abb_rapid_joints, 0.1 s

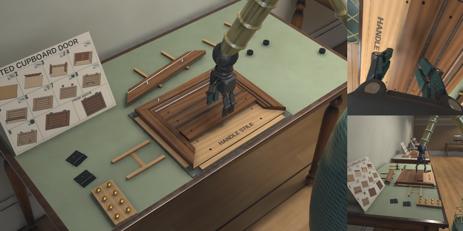R joints 140 0 6 118 -10 -23 117, 647 -167 86, 0 0 -100, 97 -23 0, 69. Torso joints 608. Base. Camera -38 1002 1361, 43 -56 -70, -79 -62 1
MoveAbsJ [140.1,-0.1,6.4,117.6,-10.2,-22.9,117.5], vmax, fine, tool0;
g_MoveTo 68.8;
Set_torso [607.6];
Set_base [0.0,0.0,0.0];

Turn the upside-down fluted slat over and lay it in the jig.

MoveAbsJ [139.3,-0.3,6.3,117.5,-10.1,-22.3,117.4], vmax, fine, tool0;
